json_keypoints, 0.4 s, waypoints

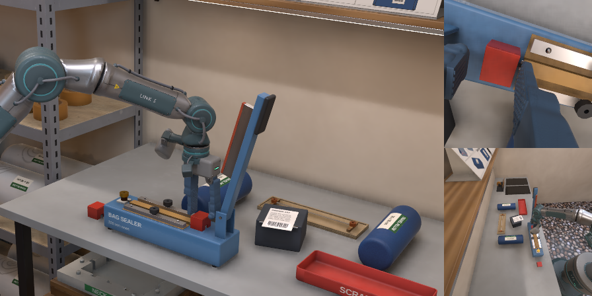R 383 -525 113, 0 0 -100, 24 97 0, 51. Base. Camera -1103 -1044 854, 90 27 -34, 31 -95 4
{"arm": {"points": [383.7, -525.0, 233.4, 374.8, -559.0, 113.4, 391.7, -490.5, 113.5]}, "base": [0.0, 0.0, 0.000]}

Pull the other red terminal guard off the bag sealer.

{"arm": {"points": [382.8, -526.2, 213.4, 378.9, -541.6, 93.5, 386.2, -511.9, 93.4]}}
